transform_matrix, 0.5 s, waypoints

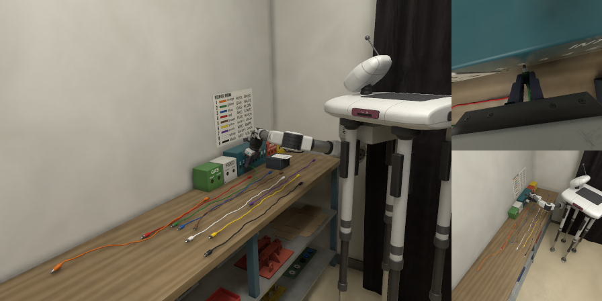R 730 348 63, 37 19 -91, 45 -89 -1, 13. Base. Camera -928 1254 668, 88 -40 -26, -43 -90 -7
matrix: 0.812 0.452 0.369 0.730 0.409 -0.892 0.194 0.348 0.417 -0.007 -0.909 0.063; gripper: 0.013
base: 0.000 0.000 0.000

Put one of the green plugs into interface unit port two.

matrix: 0.813 0.452 0.368 0.740 0.409 -0.892 0.192 0.353 0.415 -0.006 -0.910 0.062; gripper: 0.000
